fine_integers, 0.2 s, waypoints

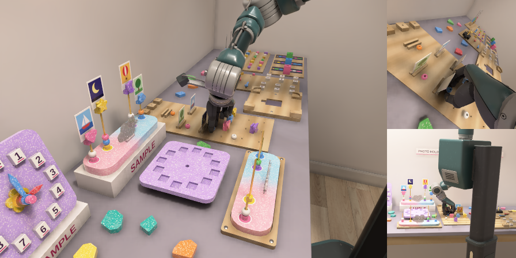R 447 -285 844, 7 -3 -100, -40 -91 0, 23, tips 15 28 124, 24 65 126, 7 66 126, -10 40 66, -21 39 60. Base. Camera 669 381 1255, -20 -83 -52, -97 23 1
44660,-28518,84429,30593,-6470,1133,2273,1532,2795,12399,2398,6517,12566,672,6619,12554,-971,4021,6571,-2130,3879,5973,0,0,0

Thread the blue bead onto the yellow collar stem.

44733,-28512,84515,30596,-6469,1128,2313,1542,2784,12401,2414,6649,12581,670,6626,12551,-975,4007,6539,-2083,3870,5979,-2,-4,0
